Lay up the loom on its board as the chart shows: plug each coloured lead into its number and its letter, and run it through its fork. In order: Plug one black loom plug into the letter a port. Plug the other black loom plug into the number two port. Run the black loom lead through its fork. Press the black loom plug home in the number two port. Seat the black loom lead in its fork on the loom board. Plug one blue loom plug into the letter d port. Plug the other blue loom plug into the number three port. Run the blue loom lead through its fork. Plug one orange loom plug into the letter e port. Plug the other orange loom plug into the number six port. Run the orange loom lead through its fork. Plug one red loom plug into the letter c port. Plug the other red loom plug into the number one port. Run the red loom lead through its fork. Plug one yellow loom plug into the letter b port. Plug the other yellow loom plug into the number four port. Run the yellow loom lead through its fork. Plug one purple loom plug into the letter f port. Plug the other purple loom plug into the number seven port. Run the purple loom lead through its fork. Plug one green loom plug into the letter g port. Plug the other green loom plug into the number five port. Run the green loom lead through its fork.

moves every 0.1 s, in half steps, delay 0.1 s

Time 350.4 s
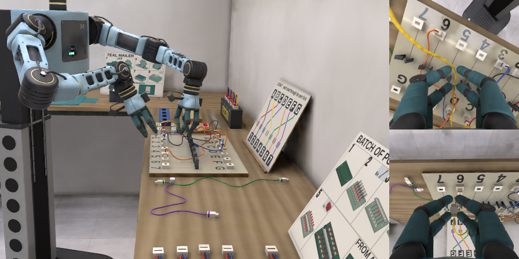C513 R463591628548587504492500600003t519490631i519510631m481513632r481487632e392547563 L493596654486599492450500587003t519509630i519489629m481491629r481511629e459531722

Li500508498r500492498
hold
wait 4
Lt500515501i500487502m500485503r500513502
Lt500518501i500485502m500483503r500515502
Lt500516500i500485501m500484502r500515501
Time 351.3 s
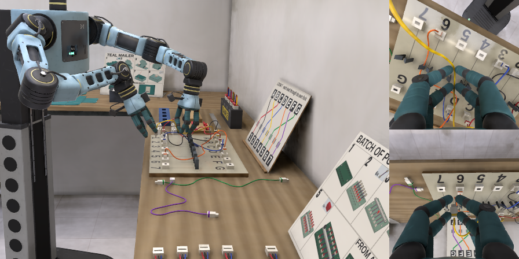C513 R463591628548587504492500600003t519490631i519510631m481513632r481487632e392547563 L493596654486599492450500587009t519513631i519487631m481488630r481512630e459531722

Lt500504500i500495500m500495500r500505500
Lt500498500i500501500m500501500r500499500
hold
Lt500498500i500502500m500502500
hold
hold
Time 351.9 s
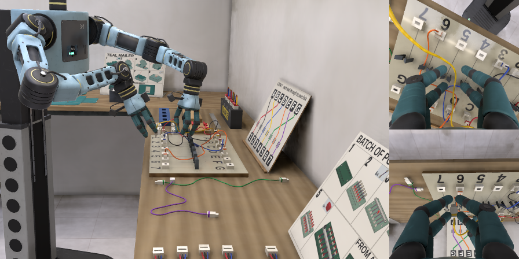C513 R463591628548587504492500600003t519490631i519510631m481513632r481487632e392547563 L493596654486599492450500587023t519520631i519480631m481480631r481519631e459531722

hold
L497504500t500501500i500499500m500499500r500502500
L497508500
hold
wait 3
Lt500485498i500511498m500511498r500491499
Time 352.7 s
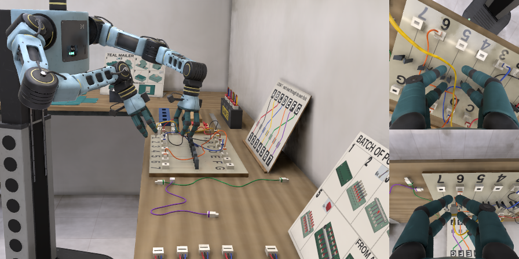C513 R463591628548587504492500600003t519490631i519510631m481513632r481487632e392547563 L493597654486599492450500587025t519521631i519479631m481479632r481521631e459531722

Lt500484498i500512497m500512497r500488497
Lt500485497i500512497m500512497r500488497
Lt500493499i500511497m500511497r500489497
Li500510497m500509497r500490497
Lr500492498
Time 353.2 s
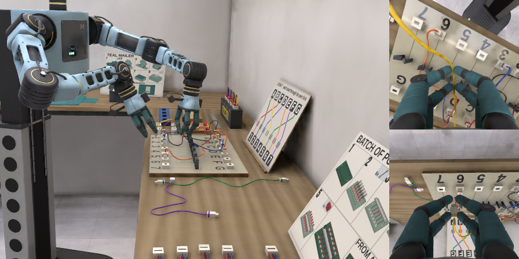C513 R463591628548587504492500600003t519490631i519510631m481513632r481487632e392547563 L493597654486599492450500587001t518506630i519489630m481492629r481509629e459531722

hold
Lt500496498
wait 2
R500504520 L500502508500506497500
R504506542501500499500 L506502517500514494500
R510512579503500497500 L513504529501524490500
R515516606504500498500 L519504541502534486500
R517516627504500498500 L522506549504542484500
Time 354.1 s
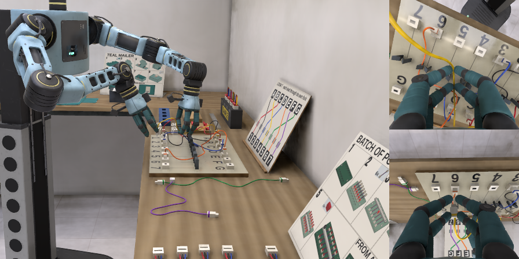C513 R464592634549587505492499600003t519490631i519510631m481513632r481487632e396550567 L494597656488599493457501590001t518507630i519490630m481491629r481508629e459531724

R517518633506500497500 L524506550507544484500
R516524626506500497500 L521512548505540486500
R512532609 L519516541505534489500
R507538576504500498500 L512522528505524491500
R504536542 L505524515504514496500
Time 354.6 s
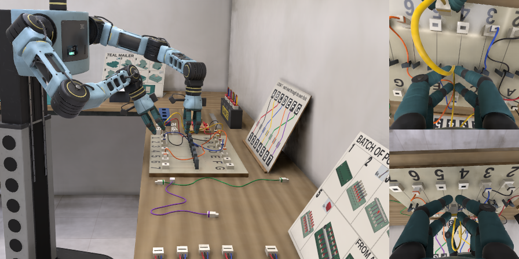C513 R468597661550587508492496600003t519490631i519510631m481513632r481487632e409559588 L499599667498600498486501599001t518507630i519490630m481491629r481508629e460530731

R500526517
hold
Rm500463475
hold
hold
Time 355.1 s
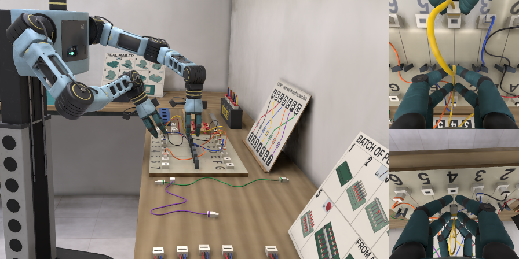C513 R469602666550586509492495600003t519490631i519510631m481513632r481487632e409561593 L500602669500600500492500600001t518507630i519490630m481491629r481508629e459531731

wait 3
R497510500500498500500 L500524500499502499500
R496518502500498503500 L500548500
R496526502500498503500 L497564500
R496528502500498503500 L497564500e493522482
R497528500 L497556500
